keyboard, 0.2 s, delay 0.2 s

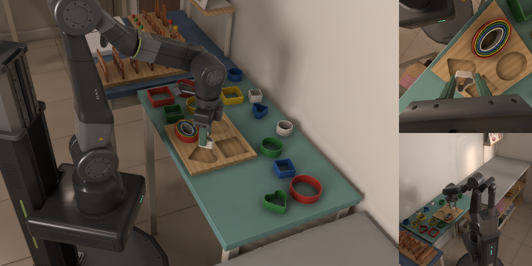R 49 802 956, 0 100 1, 28 -1 96, 41. Base. Camera 877, 3 64 77, 100 -4 0

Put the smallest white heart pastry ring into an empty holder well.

> x8
